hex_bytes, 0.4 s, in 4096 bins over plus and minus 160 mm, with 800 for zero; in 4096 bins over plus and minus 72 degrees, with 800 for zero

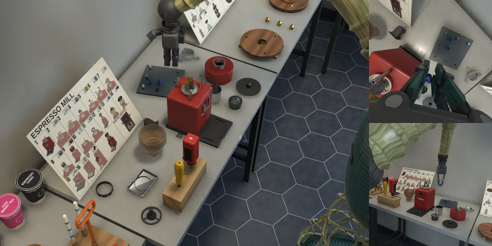R -54 1241 1398, -1 100 1, 10 -1 99, 16. Base. Camera 1452, 0 75 66, 100 0 0

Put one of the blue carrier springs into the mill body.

7494B85F57FB809865E99800800800
